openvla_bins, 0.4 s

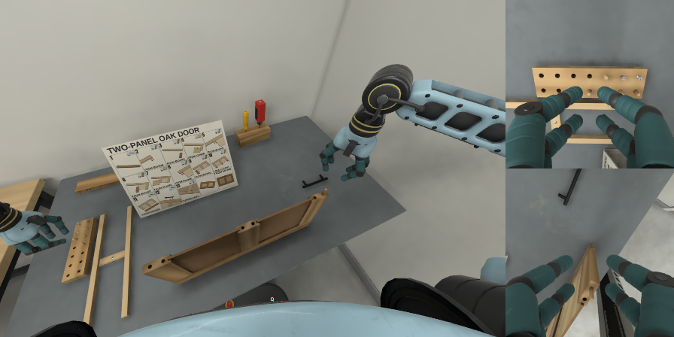R 240 -2 473, 0 63 77, 78 49 -40, 36, tips 19 -26 131, 19 26 131, -19 26 131, -19 -26 131. L -623 220 532, 0 63 77, -38 -72 58, 15, tips 19 16 131, 19 -15 131, -19 -16 131, -19 15 131. Base. Camera 667, 0 -63 -78

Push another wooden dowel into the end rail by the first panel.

128 128 128 128 128 128 81 128 128 128 128 128 128 128 128 128 128 128 128 127 144 148 129 129 128 36 128 128 128 128 128 128 128 128 128 128 128 128 128 128 128
